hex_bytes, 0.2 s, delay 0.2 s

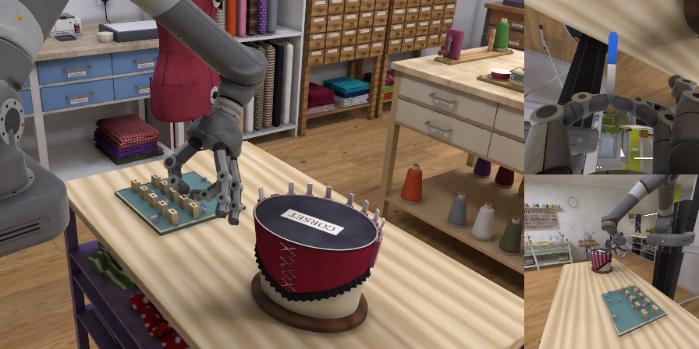R -124 537 1039, -36 77 -52, 87 7 -50, 4, tips 0 -16 158, 30 95 176, 0 11 160, -30 94 177. Base. Camera 1520, 2 42 91, 100 -4 0

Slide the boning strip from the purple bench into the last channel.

7858446ED7366B074AFFF800800800800800800800800800800800800800800800
